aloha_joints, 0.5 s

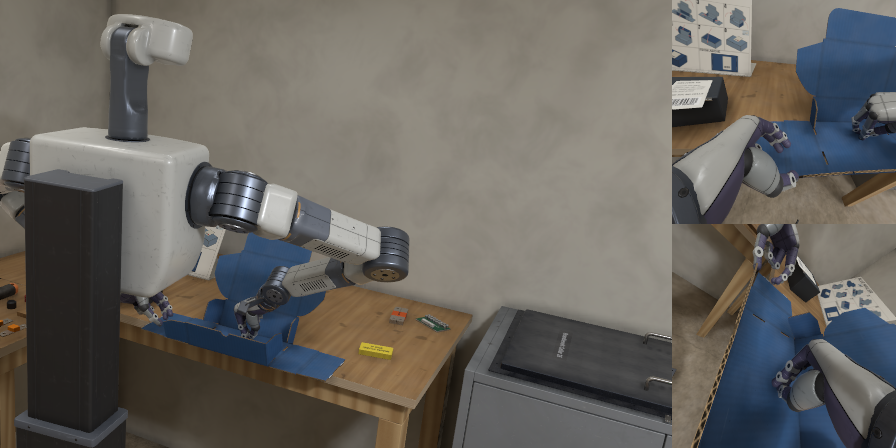R joints 62 50 -106 111 25 -25 28, 450 -115 867, 21 -1 -98, 43 90 8, 0, tips 12 41 122, 23 44 124, 6 51 126, -10 42 60, -22 40 55. L joints 68 52 -129 122 149 46 -18, 394 100 898, 8 -67 -74, -99 -12 -1, 35, tips 15 -22 124, 23 -72 126, 6 -72 125, -10 -40 66, -21 -39 59. Torso joints 820. Base. Camera -1101 -704 1630, 94 24 -26, 27 -96 10
[1.182, 0.914, -2.253, 2.137, 2.597, 0.797, -0.315, 0.37, 0.015, -0.022, 0.124, 0.023, -0.072, 0.126, 0.006, -0.072, 0.125, -0.010, -0.040, 0.066, -0.021, -0.039, 0.059, 1.082, 0.876, -1.856, 1.929, 0.433, -0.445, 0.485, 0.00, 0.012, 0.041, 0.122, 0.023, 0.044, 0.124, 0.006, 0.051, 0.126, -0.010, 0.042, 0.060, -0.022, 0.040, 0.055, 0.820, 0.000, 0.000, 0.000]

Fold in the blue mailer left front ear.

[0.877, 0.872, -2.161, 2.173, 2.419, 0.997, -0.303, 0.47, 0.015, -0.017, 0.124, 0.023, -0.076, 0.126, 0.006, -0.076, 0.125, -0.010, -0.040, 0.066, -0.021, -0.039, 0.059, 1.070, 0.870, -1.857, 1.910, 0.423, -0.440, 0.485, 0.00, 0.013, 0.041, 0.121, 0.026, 0.051, 0.126, 0.006, 0.049, 0.124, -0.010, 0.042, 0.060, -0.021, 0.040, 0.054, 0.820, 0.000, 0.000, 0.000]
